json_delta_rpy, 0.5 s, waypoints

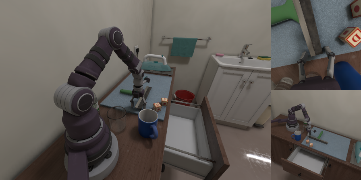R 246 146 34, 5 5 -100, 71 -70 0, 54. Camera 38 -259 410, 36 77 -52, 91 -42 0

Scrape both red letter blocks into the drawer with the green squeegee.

{"arm": {"position": {"x": -0.1, "y": 0.2, "z": -0.5}, "grip": 0.16}}
